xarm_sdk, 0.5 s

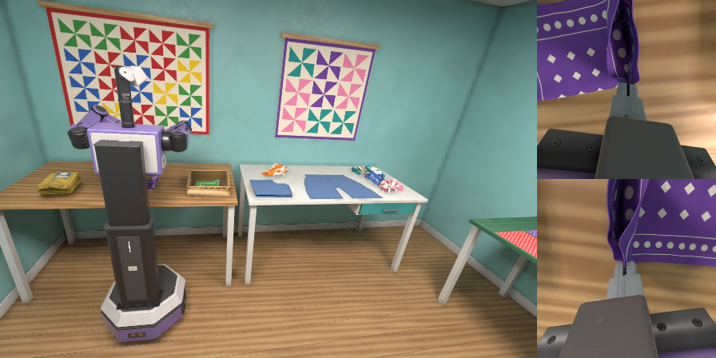R 515 -11 119, -18 -6 -98, -29 96 0, 3. L 367 -19 123, 28 -7 -96, -29 -96 -2, 2. Base. Camera -1429 -469 881, 90 -19 -39, -17 -98 9
right.set_servo_cartesian([515.1, -10.7, 119.4, -179.8, -10.9, -162.9])
right.set_gripper_position(25)
left.set_servo_cartesian([367.2, -18.9, 122.9, -178.9, -16.9, -17.0])
left.set_gripper_position(15)
base.move(0.0, 0.0, 0.0)

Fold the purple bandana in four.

right.set_servo_cartesian([514.8, 30.3, 127.8, -177.9, -12.2, -176.5])
right.set_gripper_position(47)
left.set_servo_cartesian([363.9, 22.7, 131.2, -182.2, -19.9, -2.8])
left.set_gripper_position(0)
base.move(-0.2, 0.0, 0.0)
